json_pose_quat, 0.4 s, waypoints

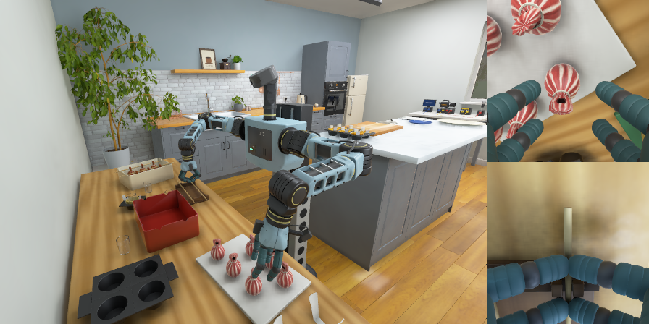R 378 -289 19, 0 0 -100, -100 6 0, 0, tips 19 -6 109, 19 7 109, -19 7 109, -19 -7 109. L 483 508 102, 22 -14 -97, 55 83 0, 43, tips 19 30 131, 19 -29 131, -19 -29 131, -19 29 131. Base. Camera 773 888 540, -51 -80 -32, -84 54 -2
{"right": {"position": [0.378, -0.289, 0.019], "rotation": [0.001, 0.684, -0.730, 0.000], "gripper": 0.000, "thumb": [0.019, -0.006, 0.109], "index": [0.019, 0.007, 0.109], "middle": [-0.019, 0.007, 0.109], "ring": [-0.019, -0.007, 0.109]}, "left": {"position": [0.483, 0.508, 0.102], "rotation": [0.127, 0.285, 0.949, -0.038], "gripper": 0.043, "thumb": [0.019, 0.030, 0.131], "index": [0.019, -0.029, 0.131], "middle": [-0.019, -0.029, 0.131], "ring": [-0.019, 0.029, 0.131]}, "base": [0.000, 0.000, 0.000]}

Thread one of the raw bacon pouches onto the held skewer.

{"right": {"thumb": [0.019, -0.003, 0.107], "index": [0.019, 0.003, 0.106], "middle": [-0.019, 0.003, 0.106], "ring": [-0.019, -0.002, 0.106]}, "left": {"thumb": [0.019, 0.030, 0.130]}}
